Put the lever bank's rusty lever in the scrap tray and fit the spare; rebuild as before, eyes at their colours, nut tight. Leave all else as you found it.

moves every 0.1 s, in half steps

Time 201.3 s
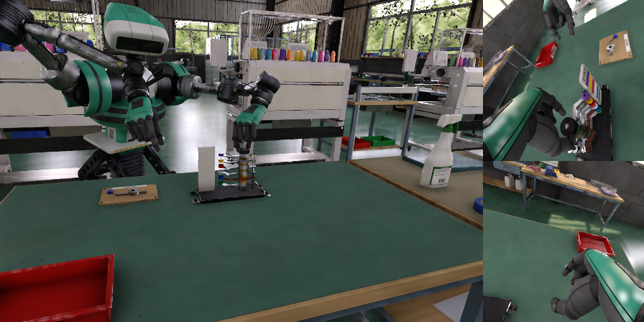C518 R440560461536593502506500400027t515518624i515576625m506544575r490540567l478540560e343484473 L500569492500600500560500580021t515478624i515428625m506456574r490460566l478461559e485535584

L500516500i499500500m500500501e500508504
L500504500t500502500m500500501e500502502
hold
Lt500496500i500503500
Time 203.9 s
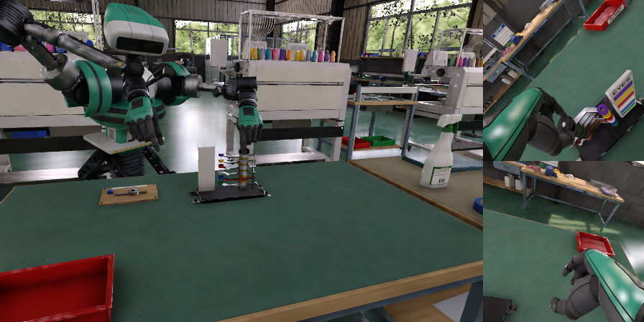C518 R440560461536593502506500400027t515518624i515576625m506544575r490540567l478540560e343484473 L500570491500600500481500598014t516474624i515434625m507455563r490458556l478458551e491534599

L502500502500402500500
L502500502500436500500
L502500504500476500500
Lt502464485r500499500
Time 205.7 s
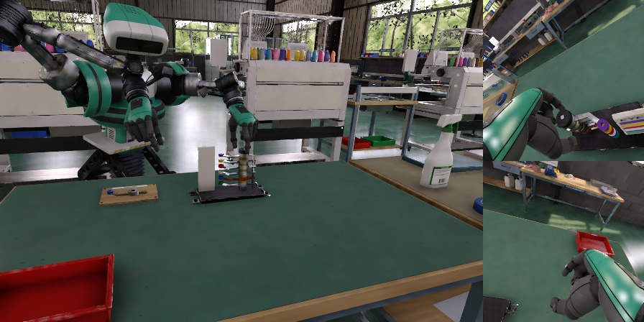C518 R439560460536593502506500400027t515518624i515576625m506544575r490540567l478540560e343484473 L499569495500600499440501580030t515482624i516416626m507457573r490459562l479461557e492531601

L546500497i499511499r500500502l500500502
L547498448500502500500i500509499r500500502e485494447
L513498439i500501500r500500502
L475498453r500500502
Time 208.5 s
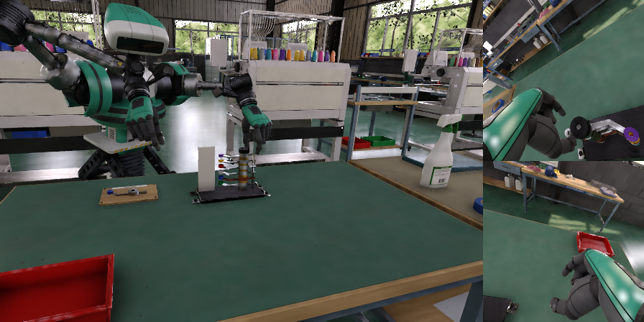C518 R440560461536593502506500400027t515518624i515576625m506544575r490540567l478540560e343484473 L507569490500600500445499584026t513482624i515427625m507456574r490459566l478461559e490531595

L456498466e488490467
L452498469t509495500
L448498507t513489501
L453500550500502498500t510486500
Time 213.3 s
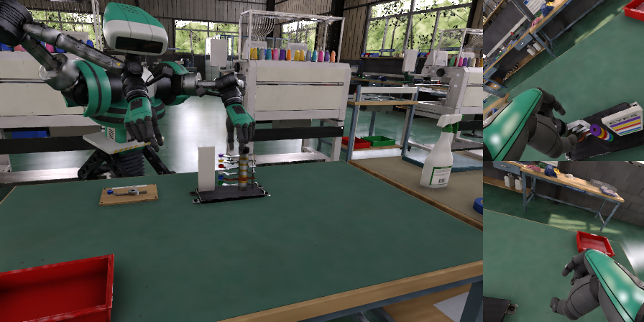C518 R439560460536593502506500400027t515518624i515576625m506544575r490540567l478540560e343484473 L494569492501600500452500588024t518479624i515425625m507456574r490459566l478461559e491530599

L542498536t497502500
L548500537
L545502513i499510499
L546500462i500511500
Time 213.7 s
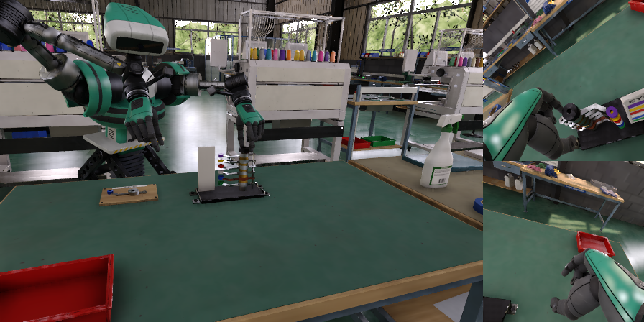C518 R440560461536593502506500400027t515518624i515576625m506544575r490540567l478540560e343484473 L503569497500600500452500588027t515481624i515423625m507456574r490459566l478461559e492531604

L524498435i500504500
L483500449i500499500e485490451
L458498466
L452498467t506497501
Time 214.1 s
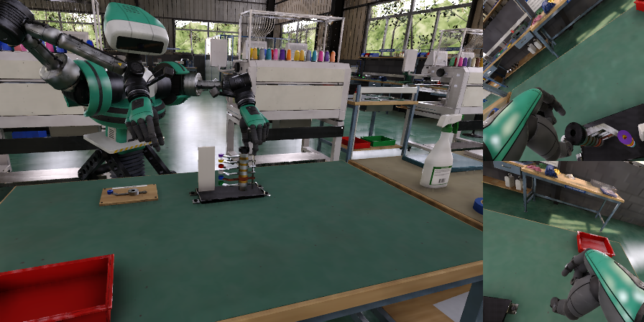C518 R440560461535593502506500400027t515518624i515576625m506544575r490540567l478540560e343483473 L504569488500600501452499588033t505488623i515425625m507456574r490459566l478461559e489530594

L449498489t512492501
L446498535t514485501
L475500563t505491500
L517500551t499499500
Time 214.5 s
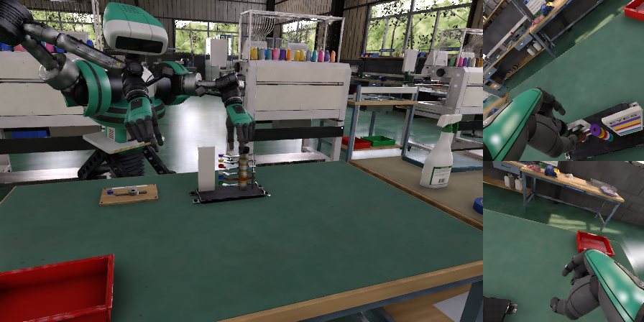C518 R439560460536593502506500400027t515518624i515576625m506544575r490540567l478540560e343483473 L495569492501600500452500588024t518480624i515425625m507456574r490459566l478461559e491530599

L542500536e508498532
L546500537e508496534
L545500513t499501500i499509500e503498510
L546500462i500511500e490500455
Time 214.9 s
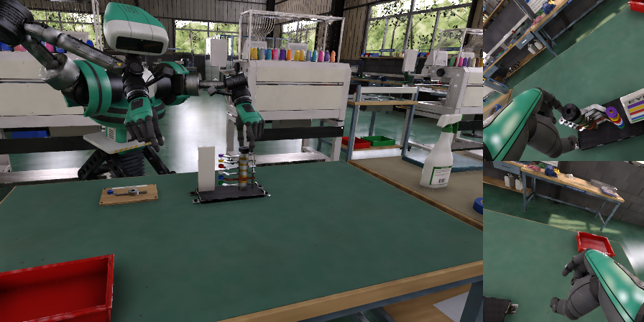C518 R440560461536593502506500400027t515518624i515576625m506544575r490540567l478540560e343484473 L503569497500600500452500588027t516481624i515422625m507456574r490459566l478461559e492530604

L525498437i500505500
L483498449i499500500
L458498466i500498500
L452498467
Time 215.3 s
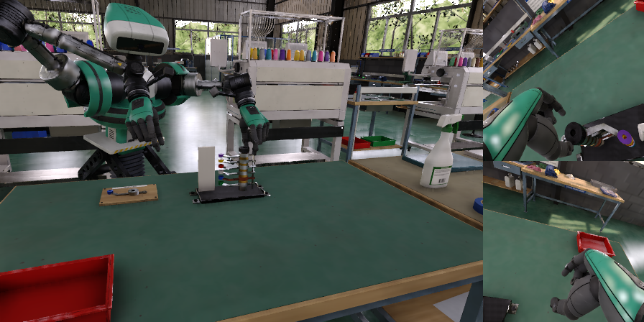C518 R440560461535593502506500400027t515518624i515576625m506544575r490540567l478540560e343484473 L504569488500600501452499588033t506488624i515426625m507456574r490459566l478461559e489530594

L449498489t511492500
L448500535t512485500
L475502561e521496563
L515500551t500499500
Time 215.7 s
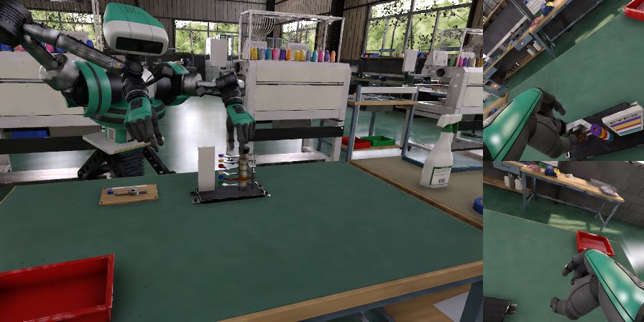C518 R439560460536593502506500400027t515518624i515576625m506544575r490540567l478540560e343484473 L495569492501600500452500588024t517480624i515425625m507456574r490459566l478461559e491530599

L540498536t498502500
L548500537
L543500510i499510499
L542498460i500510499
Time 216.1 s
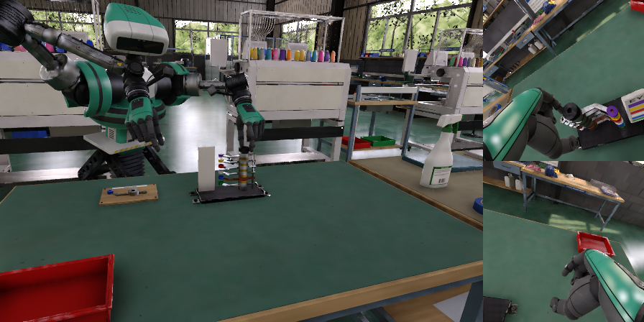C518 R440560461535593502506500400027t515518624i515576625m506544575r490540567l478540560e343484473 L504569497500600500452500588026t516481624i515423625m507456574r490459566l478461559e492530604

L524498435i500503500
L483502449i500499500
L458500466e490490471
L452498467i500499500
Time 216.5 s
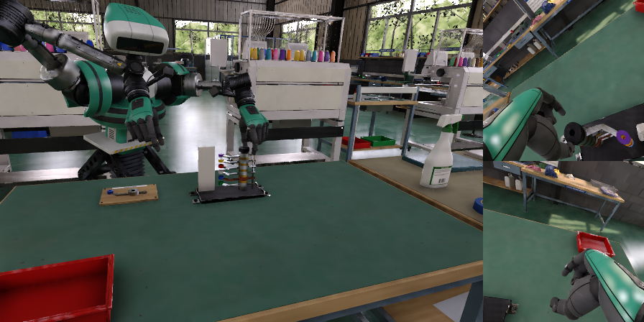C518 R440560461535593502506500400027t515518624i515576625m506544575r490540567l478540560e343484473 L503569488500600501452499588035t509491624i515425625m507456574r490459566l478461559e489530594

L455500489t508489501
L456502538t504486500
L476502565t500495500
L515498553t499500500
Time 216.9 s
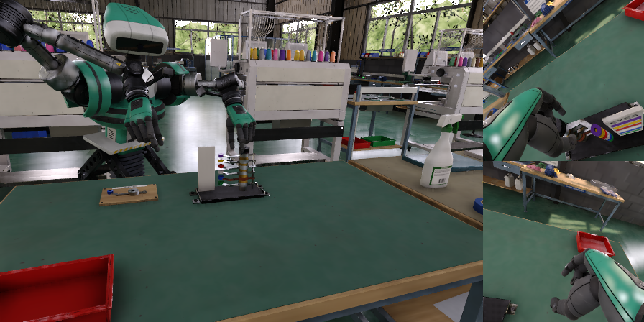C518 R439560460536593502506500400027t515518624i515576625m506544575r490540567l478540560e343484473 L495569492500600500452500588024t517479624i515425625m507456574r490459566l478461559e491530599

L540498536t498502500
L546500535t499502500
L535500518i500511500e503496518
L525498483i501510500
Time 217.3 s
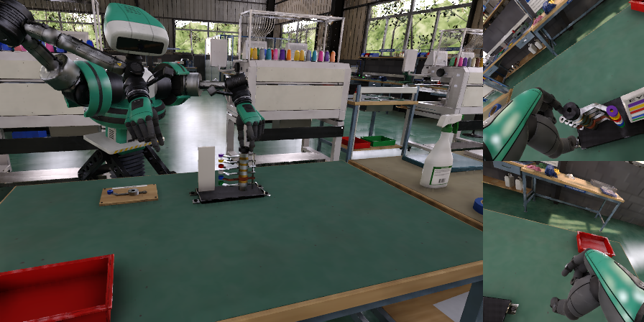C518 R440560461535593502506500400027t515518624i515576625m506544575r490540567l478540560e343484473 L503569498500600500452500588026t515481624i514424625m507456574r490459566l478461559e492530605

L508496462t500498500i501502500
L480500465t500497500i500502500
L471500478t501492499i501506499m500500498r500500499l500499499
Lt500499500i499500500m499500500r500500501l501500500
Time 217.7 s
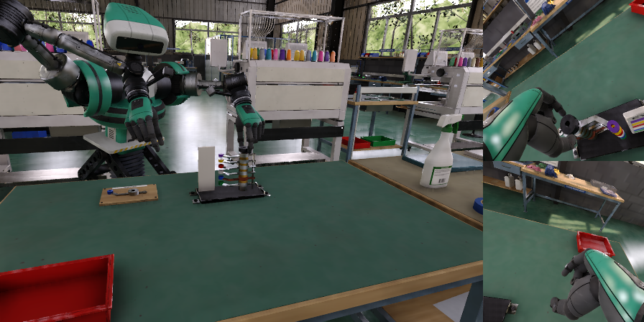C518 R440560461536593502506500400027t515518624i515576625m506544575r490540567l478540560e343483473 L501569491500600500452500588020t515478624i515429625m507456574r490459566l478461559e491530598

Lt500502500i500498500m500500501r500500501
Ll500500501
L500500500t500496500i500504500
Li500504500
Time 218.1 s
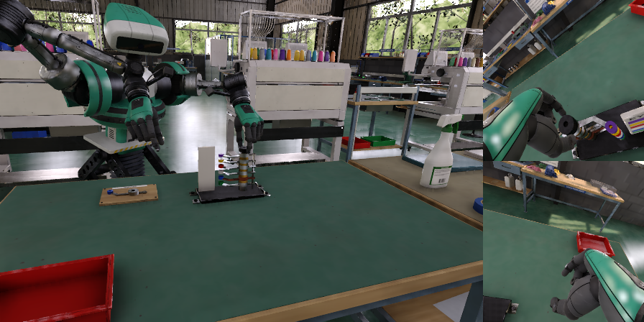C518 R440560461536593502506500400027t515518624i515576625m506544575r490540567l478540560e343483473 L501569491500600500452500588021t515479624i515428625m507456574r490459566l479461560e491530598

Lt500495500i500504500
Lt500501500i500504500
Lt500501500i500504500
Lt500496499i500503499r500500499
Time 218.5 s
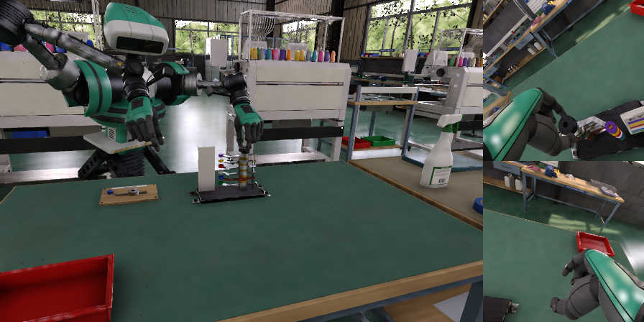C518 R440560461536593502506500400027t515518624i515576625m506544575r490540567l478540560e343484473 L501569491500600500452500588018t515477624i515432626m507456574r490459566l478461560e491530598

Lt501490498i501507498m500500497r500500498l501500498
Lt501485497i502512497r500500497l501500497
Lt501486497i502513497m500500497r500500497
Lt501486497m500500497r500500497l501500497
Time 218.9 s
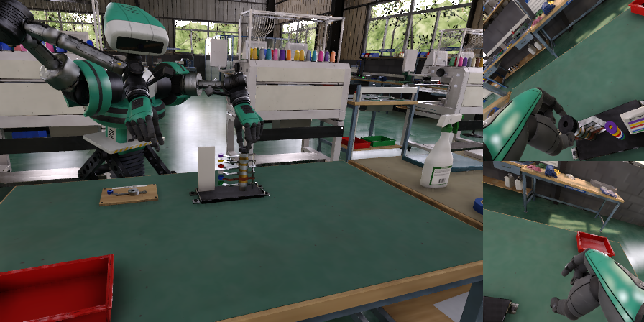C518 R440560461536593502506500400027t515518624i515576625m506544575r490540567l478540560e343484473 L501569491500600500452500588015t515474624i516433625m507456572r490460563l479461557e491530598

Li502514496m500500497r500500497
Lm500500497r500500497l500500498
Li501513496m500500497r500500497l500500498
L500496500
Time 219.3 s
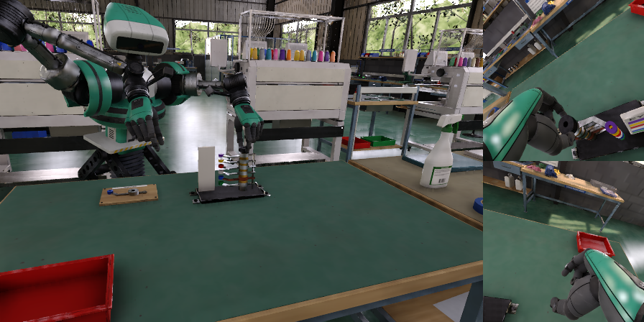C518 R440560461536593502506500400027t515518624i515576625m506544575r490540567l478540560e343484473 L501569491500600500452500588015t515474624i516433625m507456568r491460560l479461554e491530598

L500492500m500500497r500499497l500499498
L498488500
L498486500m500500497r499499498l500499498
L500488500
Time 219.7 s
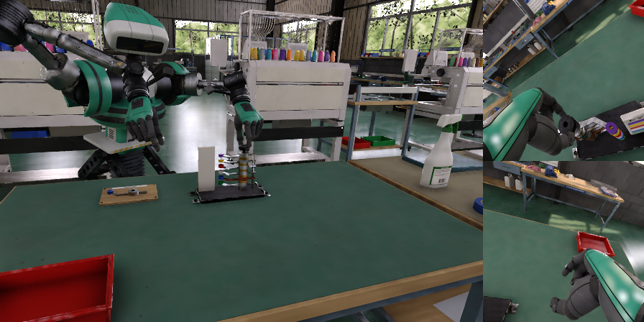C518 R440560461536593502506500400027t515518624i515576625m506544575r490540567l478540560e343484473 L501567491500600500452500588015t515474624i515433625m507456564r490459557l479460552e491529598

hold
Lm500499499r500498499l500499499
hold
hold
L504470504
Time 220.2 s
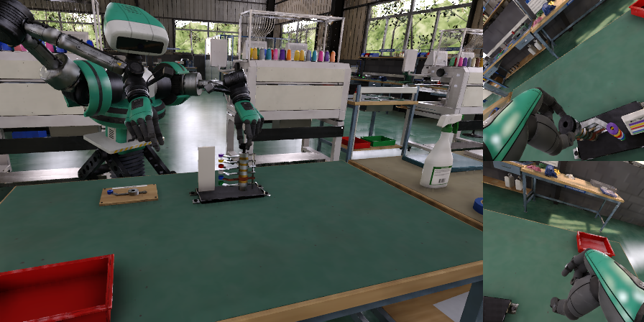C518 R440560461536593502506500400027t515518624i515576625m506544575r490540567l478540560e343484473 L501566491500600500452500588015t515474624i515433625m507455563r490457556l478458551e491529598

L513446513
L536456536500502500500e506482528
R504500504 L557480557500506500500e513494553
R533500518e535504490 L572494570500508500500e513504563
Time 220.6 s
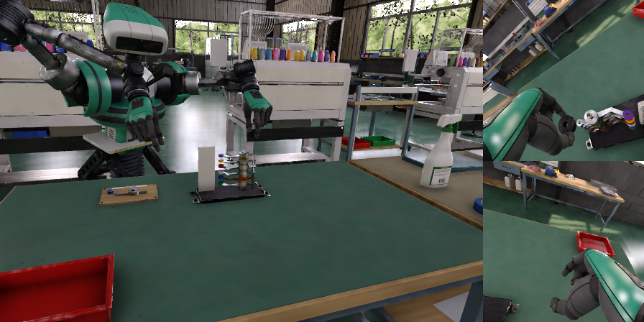C518 R440560461536593502506500400027t515518624i515576625m506544575r490540567l478540560e343483473 L510558500500600500454500589015t515474624i515433625m507455563r490457556l478458551e492526604

R564500532e569506480 L578500574500508500500
R584500541e591510477 L580498574500506500500
R590502547e599520479 L578500574500506500500
R592500547e599528483 L576500574500506502500
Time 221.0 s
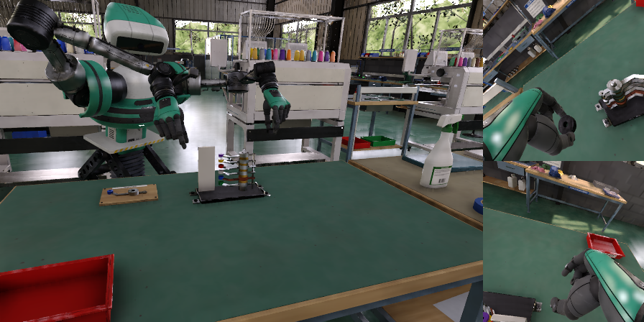C518 R458560470535594502505500400027t515518624i515576625m506544575r490540567l478540560e362486469 L527558517500600500459500591015t515474624i515433625m507455563r490457556l478458551e493528617

R592500547r500500499e597534489 L576500574500506502500
R590500547500498498500e592540495 L576496572500506500500
R586502547e587564487 L572500570502506498500
R570500538500498498500e571590476 L557498555502506500500
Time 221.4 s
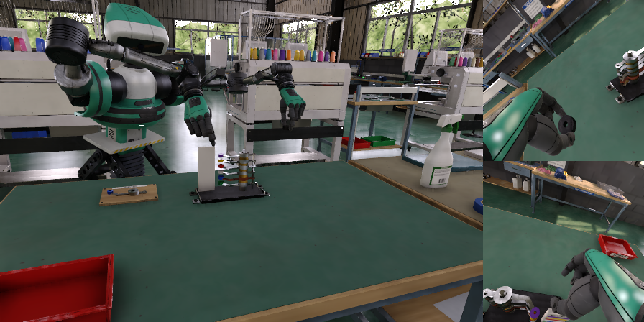C518 R477560480535594502506499400027t515518624i515576625m506544575r490540566l478540560e383496468 L542558533500600500463500593015t515474624i515433625m507455563r490457556l478458551e493529625

R551500527e558618469 L542498540500504500500
R529502512t500501500e537618474 L532500534
R510502501502500498500e517580485 L532496532500502498500
L527496525500504500500t500486497
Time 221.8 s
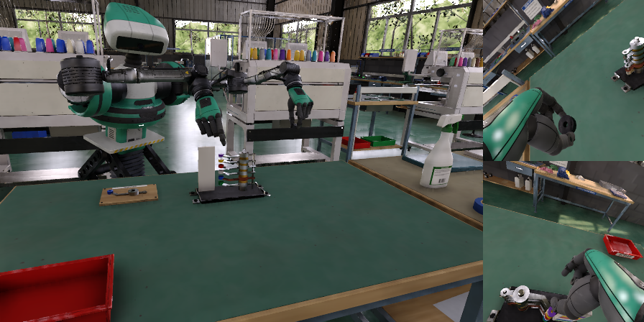C518 R483560483535593503506501400026t515518624i515576625m506544575r490540566l478540560e392517463 L550558540500600500465500594015t515474624i515433625m507455563r490457556l478458551e493529627

R498498500 L513498515500502500500
hold
R500498500
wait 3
L498496500
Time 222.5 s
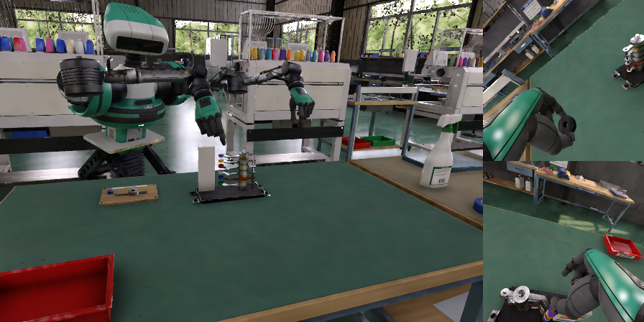C518 R483560483536593503506500400026t515518624i515576625m506544575r490540566l478540560e391518463 L551558541500600500466500594015t515474624i515433625m507455563r490457556l478458551e493530627

hold
hold
hold
R468490492e470480490
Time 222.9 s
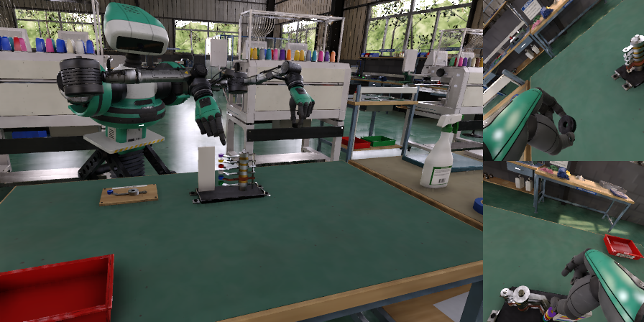C518 R482560483536593503507500400026t515518624i515576625m506544575r490540566l478540560e391518463 L551558541500600500466500594015t515474624i515433625m507455563r490457556l478458551e493529627

R437478485e439458483
R417472479e419444486
R411470477e410444491
R409470477500500502500e404462491
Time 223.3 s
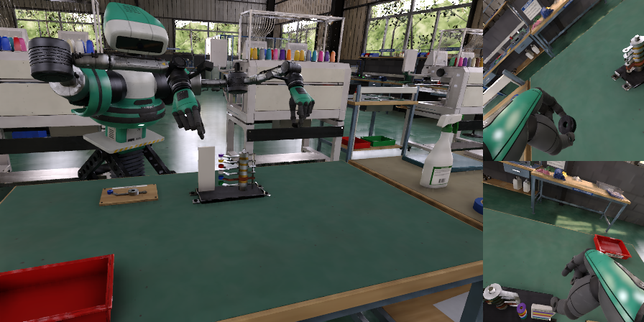C518 R465554478537593502506500400026t515518624i515576625m506544575r490540566l478540560e375507459 L551558541500600500466500594015t515474624i515433625m507455563r490457556l478458551e493529627

R411472477
R411470475
R411472475
R417472477
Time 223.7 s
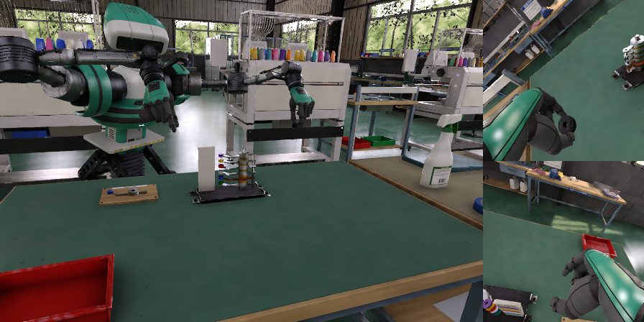C518 R446548473536593503507500400026t515518624i515576625m506544575r490540566l478540560e354508457 L551558541500600500466500594015t515474624i515433625m507455563r490457556l478458551e493530627

R427476482
R457486490
hold
hold
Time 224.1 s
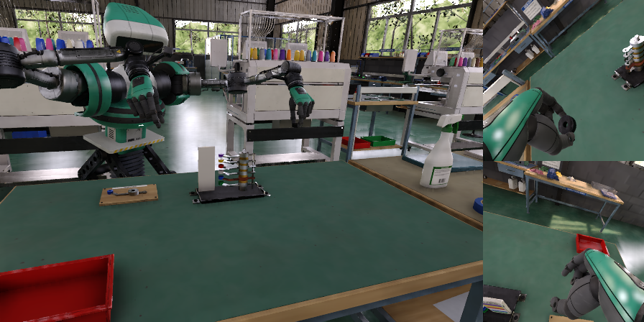C518 R438546471536593503507500400026t515518624i515576625m506544575r490540566l478540560e344511457 L551558541500600500466500594015t515474624i515433625m507455563r490457556l478458551e493530627

hold
hold
R496498498
R496498494498502500500
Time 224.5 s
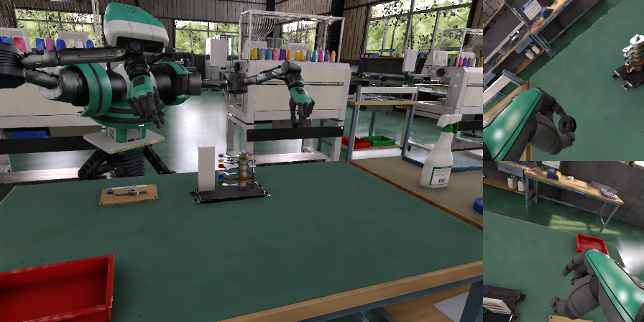C518 R438546470536593502506500400026t515518624i515576625m506544575r490540566l478540560e344511457 L551558541500600500466500594015t515474624i515433625m507455563r490457556l478458551e493530627

R495498490498504500500
R491496483500506500500
R485496477500508498500
R482496471500512498500e478500505
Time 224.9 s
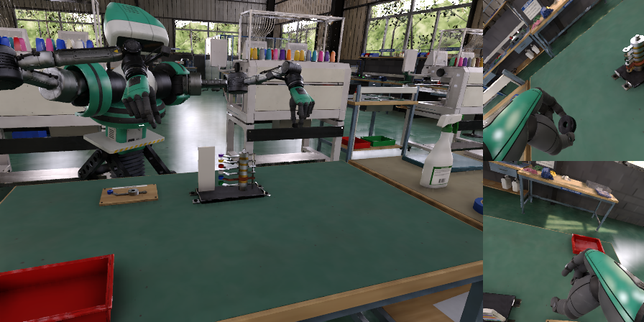C518 R436545466536593500501500400026t515518624i515576625m506544575r490540566l478540560e341512458 L551558541500600500466500594015t515474624i515433625m507455563r490457556l478458551e493530627

R480494467500514498500e474496507
R478492465500514498500e472500506
R474496461502516496500e471506508
R470496456502518496500e468508508
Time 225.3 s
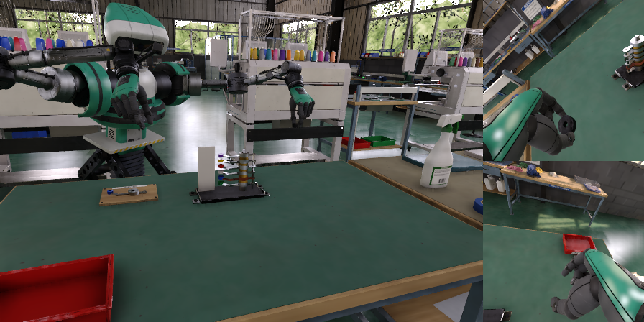C518 R431544458538592497490501401026t515518624i515576625m506544575r490540566l478540560e336513459 L551558541500600500466500594015t515474624i515433625m507455563r490457556l478458551e493530627

R466496456504518496500e468514508
R464498458506518494500e469520508
R464504458506520492500e469524508
R466506460508520492500e469524508
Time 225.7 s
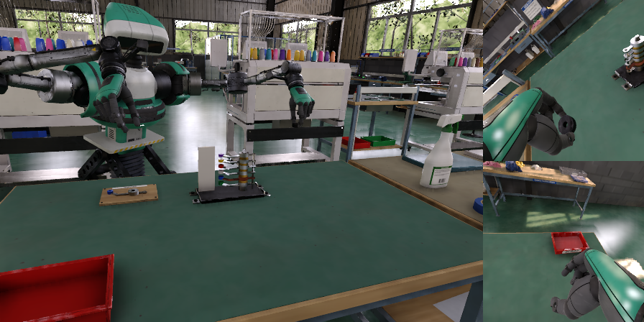C518 R424544449542590496476507403026t515518624i515576625m506544575r490540566l478540560e328517461 L551558541500600500466500594015t515474624i515433625m507455563r490457556l478458551e493530627

R468510462510518493500e473528509
R472514466512516493500e476534507
R475518473513516491500e482542507
R483520477515514491500
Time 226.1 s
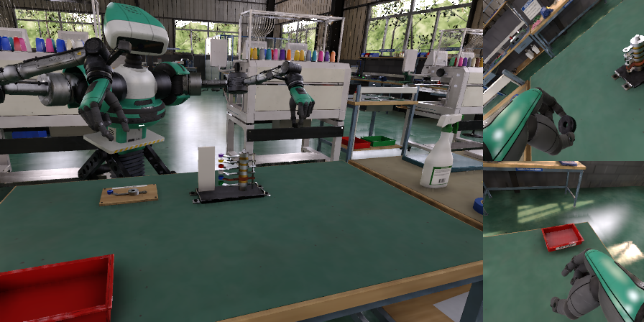C518 R419548442548588500466518408026t515518624i515576625m506544575r490540566l478540560e323525462 L551558541500600500466500594015t515474624i515433625m507455563r490457556l478458551e493530627

R493524484517510491500
R502526492517506489500e502548498 Le500498500
R512528499517504489500e512556495
R526526507517500489500e523552491
